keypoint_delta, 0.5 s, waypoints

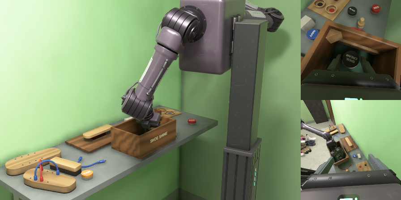R 123 240 1794, -69 67 -25, -43 -11 89, 110. L 11 680 1634, 23 83 51, 91 0 -41, 61. Base. Camera 729, 0 31 95, 100 0 0

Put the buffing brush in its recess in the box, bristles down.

R500500500500500500500500500 L487452483490504507485503495 B500500500
